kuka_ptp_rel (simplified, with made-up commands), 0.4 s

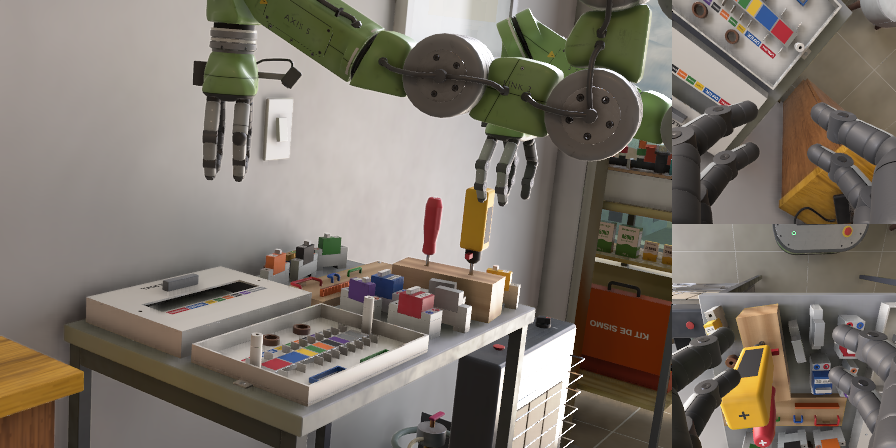R joints -4 -62 96 84 108 162 21, 343 -180 1073, 0 0 -100, 0 100 0, 73, tips 18 -44 147, 18 44 147, -18 44 147, -18 -44 147. L joints 14 0 87 30 110 160 42, 526 309 1127, 0 0 -100, -60 80 0, 39, tips 18 27 146, 18 -28 147, -18 -28 147, -18 28 147. Torso joints 828. Base. Camera -262 1208 1313, 55 -81 -21, -82 -57 8

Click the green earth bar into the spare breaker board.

R: PTP_REL {A1 -0.05, A2 -0.17, A3 -0.01, A4 0.22, A5 -0.02, A6 0.01, A7 0.03}
R: GRIP(72.4)
L: PTP_REL {A1 0.04, A2 -0.19, A3 0.21, A4 0.03, A5 -0.02, A6 0.04, A7 -0.07}
L: GRIP(38.3)
SET_base({forward 3.2, left -2.1, turn_left -0.11})
